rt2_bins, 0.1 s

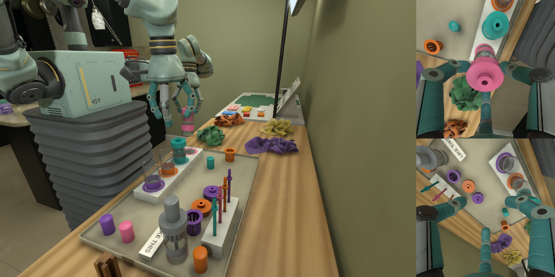R 467 -117 290, 0 5 -100, -37 93 5, 70, tips 0 -43 146, 38 22 147, -37 22 147. L 368 163 230, 0 -16 -99, -65 -75 12, 53, tips 0 33 145, 30 -18 146, -30 -17 146. Base. Camera 739 -537 431, -35 85 -39, 93 37 -2

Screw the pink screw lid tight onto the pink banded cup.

0 128 128 128 128 128 128 129 128 128 128 128 128 128 128 128 128 128 128 116 134 129 134 187 128 128 128 128 128 128 128 128 128 128 128 128
